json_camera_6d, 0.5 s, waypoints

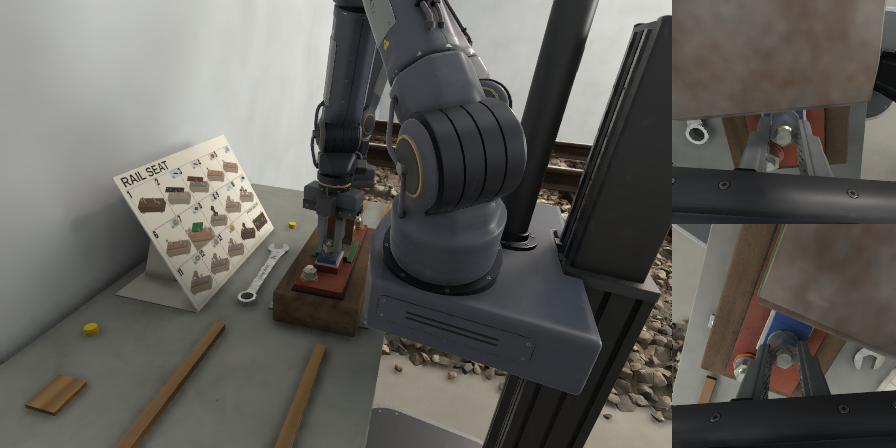R 23 -25 953, -9 91 41, -96 4 -28, 23. L -12 39 807, -8 91 42, 91 23 -33, 23. Base. Camera 514, 8 -91 -42
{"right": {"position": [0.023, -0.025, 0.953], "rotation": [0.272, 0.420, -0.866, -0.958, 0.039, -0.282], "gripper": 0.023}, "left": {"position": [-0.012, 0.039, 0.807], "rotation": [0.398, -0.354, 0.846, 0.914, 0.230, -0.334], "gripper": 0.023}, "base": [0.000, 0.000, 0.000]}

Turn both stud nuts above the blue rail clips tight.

{"right": {"position": [0.023, -0.024, 0.954], "rotation": [-0.504, 0.323, -0.801, -0.860, -0.276, 0.430], "gripper": 0.000}, "left": {"position": [-0.012, 0.039, 0.807], "rotation": [0.586, -0.294, 0.755, 0.807, 0.300, -0.509], "gripper": 0.038}, "base": [0.000, 0.000, 0.000]}
